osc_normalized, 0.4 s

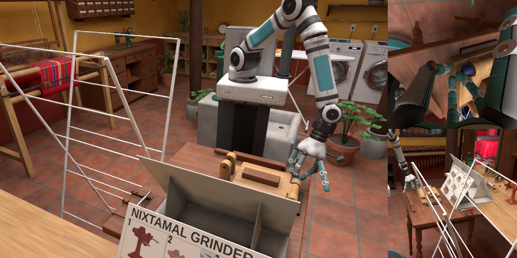R 462 306 49, 34 -25 -91, 34 -87 37, 16, tips 0 -16 147, 112 -37 129, 9 13 146, -9 13 146, -112 -37 130. Base. Camera 1343 195 649, -84 -30 -45, -33 94 0

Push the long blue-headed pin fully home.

[0.017, 0.002, 0.001, 0.000, 0.000, 0.000, 0.77, 0.000, 0.000, 0.000, 0.000, 0.000, 0.000, 0.023, 0.008, 0.011, 0.000, 0.000, 0.000, 0.000, 0.000, 0.000, 0.000, 0.000, 0.000]
